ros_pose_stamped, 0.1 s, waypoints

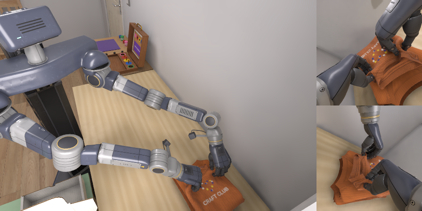R 679 205 67, 13 12 -98, 72 67 17, 6, tips 15 29 125, 21 49 125, 2 50 127, -13 47 122, -28 49 109. L 725 310 66, 8 -4 -100, -85 52 -9, 5, tips 17 -38 123, 21 -60 124, 4 -56 126, -13 -53 122, -28 -54 109. Base. Camera 791 -176 828, -47 57 -68, 75 67 4
right_pose: {position: {x: 0.6795, y: 0.2046, z: 0.0670}, orientation: {x: 0.398, y: 0.913, z: 0.080, w: 0.036}}
right_gripper: {position: 0.0057}
right_thumb: {thumb_x: 0.0146, thumb_y: 0.0287, thumb_z: 0.1247}
right_index: {index_x: 0.0207, index_y: 0.0491, index_z: 0.1252}
right_middle: {middle_x: 0.0022, middle_y: 0.0497, middle_z: 0.1265}
right_ring: {ring_x: -0.0129, ring_y: 0.0472, ring_z: 0.1219}
right_little: {little_x: -0.0275, little_y: 0.0492, little_z: 0.1092}
left_pose: {position: {x: 0.7255, y: 0.3099, z: 0.0657}, orientation: {x: -0.489, y: 0.871, z: -0.036, w: 0.025}}
left_gripper: {position: 0.0053}
left_thumb: {thumb_x: 0.0166, thumb_y: -0.0377, thumb_z: 0.1235}
left_index: {index_x: 0.0209, index_y: -0.0596, index_z: 0.1240}
left_middle: {middle_x: 0.0038, middle_y: -0.0564, middle_z: 0.1261}
left_ring: {ring_x: -0.0127, ring_y: -0.0526, ring_z: 0.1220}
left_little: {little_x: -0.0279, little_y: -0.0540, little_z: 0.1094}
base: {forward: 0.0000, left: 0.0000, turn_left: 0.000}

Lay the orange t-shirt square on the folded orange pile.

right_pose: {position: {x: 0.6770, y: 0.2053, z: 0.0581}, orientation: {x: 0.396, y: 0.915, z: 0.075, w: 0.031}}
right_gripper: {position: 0.0000}
right_thumb: {thumb_x: 0.0173, thumb_y: 0.0527, thumb_z: 0.1167}
right_index: {index_x: 0.0195, index_y: 0.0362, index_z: 0.1198}
right_middle: {middle_x: 0.0044, middle_y: 0.0421, middle_z: 0.1223}
right_ring: {ring_x: -0.0128, ring_y: 0.0469, ring_z: 0.1218}
right_little: {little_x: -0.0277, little_y: 0.0494, little_z: 0.1092}
left_pose: {position: {x: 0.7241, y: 0.3102, z: 0.0575}, orientation: {x: -0.490, y: 0.871, z: -0.031, w: 0.019}}
left_gripper: {position: 0.0002}
left_thumb: {thumb_x: 0.0168, thumb_y: -0.0542, thumb_z: 0.1169}
left_index: {index_x: 0.0206, index_y: -0.0523, index_z: 0.1217}
left_middle: {middle_x: 0.0047, middle_y: -0.0487, middle_z: 0.1222}
left_ring: {ring_x: -0.0127, ring_y: -0.0529, ring_z: 0.1219}
left_little: {little_x: -0.0278, little_y: -0.0545, little_z: 0.1095}
base: {forward: 0.0001, left: -0.0001, turn_left: -0.001}
